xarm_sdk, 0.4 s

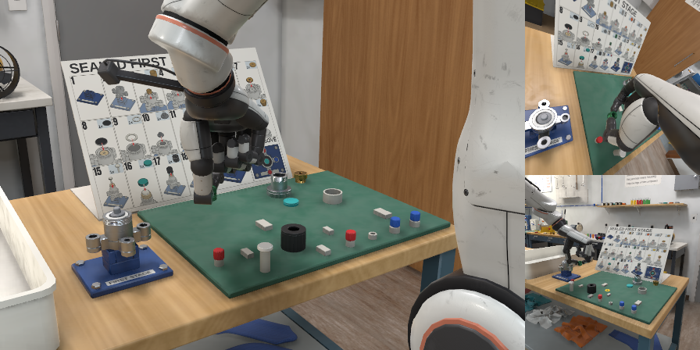R 581 -82 99, 2 -1 -100, 68 -73 2, 6, tips 24 46 154, 26 83 157, 9 63 91, -14 60 82, -31 59 74. Base. Camera -97 340 406, 75 -57 -32, -61 -80 0
arm.set_servo_cartesian([581.2, -81.9, 99.3, 179.1, -0.6, 43.1])
arm.set_gripper_position(36)
arm.move_thumb(24.0, 46.2, 154.4)
arm.move_index(26.0, 83.1, 156.7)
arm.move_middle(9.3, 63.4, 91.4)
arm.move_ring(-14.2, 60.3, 81.7)
arm.move_little(-30.7, 58.6, 73.9)
base.move(0.0, 0.0, 0.0)

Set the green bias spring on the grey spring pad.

arm.set_servo_cartesian([603.7, 6.8, 120.0, 179.8, -0.7, 33.6])
arm.set_gripper_position(0)
arm.move_thumb(24.4, 49.7, 153.2)
arm.move_index(26.0, 80.5, 155.3)
arm.move_middle(9.3, 62.9, 92.1)
arm.move_ring(-14.5, 60.0, 82.0)
arm.move_little(-30.0, 58.2, 74.2)
base.move(-0.1, -0.2, 0.0)
